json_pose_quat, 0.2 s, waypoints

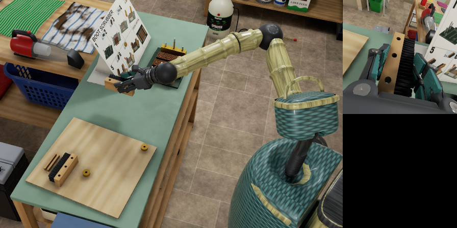R 843 -32 154, 78 28 -55, 34 -94 0, 51. Camera -99 867 1417, 40 -53 -75, -76 -64 5
{"arm": {"position": [0.843, -0.032, 0.154], "rotation": [0.081, -0.867, -0.154, -0.467], "gripper": 0.051}}

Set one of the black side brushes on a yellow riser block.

{"arm": {"position": [0.836, -0.181, 0.170], "rotation": [0.074, -0.872, -0.141, -0.463], "gripper": 0.042}}
